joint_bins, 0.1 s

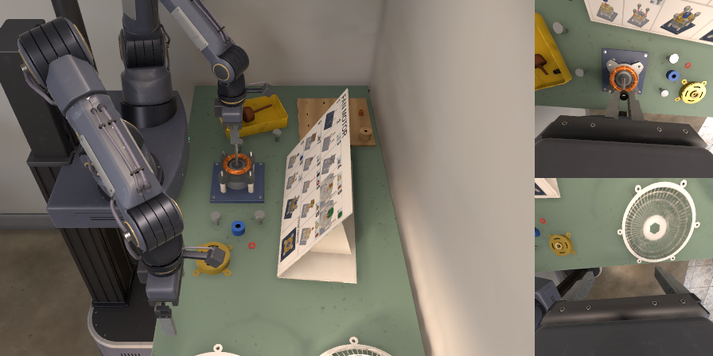R joints 21 1 -37 101 -11 62 -53, 231 -542 256, 0 0 -100, 0 -100 0, 110. L joints -74 41 -38 115 12 45 29, 314 -20 180, 0 0 -100, -1 -100 0, 14. Torso joints 580. Base. Camera 402 -1026 1086, 0 69 -73, 100 0 0

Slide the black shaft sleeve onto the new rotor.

128 128 128 128 128 128 128 255 129 129 129 128 129 127 128 0 128 128 128 128
